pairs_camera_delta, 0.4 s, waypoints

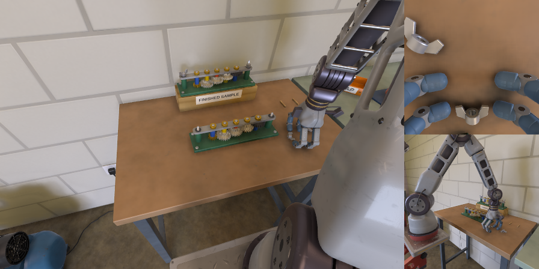R 333 12 665, 0 67 74, -4 74 -67, 49, tips 18 -32 131, 18 32 131, -18 32 130, -18 -32 130. Base. Head -15 48. Camera 497, 0 -68 -74

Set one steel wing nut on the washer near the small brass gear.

position x=+0 y=+1 z=+0 grip=-15 thumb thumb_x=+0 thumb_y=+8 thumb_z=+0 index index_x=+0 index_y=-9 index_z=+0 middle middle_x=+0 middle_y=-8 middle_z=+0 ring ring_x=+0 ring_y=+9 ring_z=+0 | base forward=+0 left=+0 turn_left=+0.0
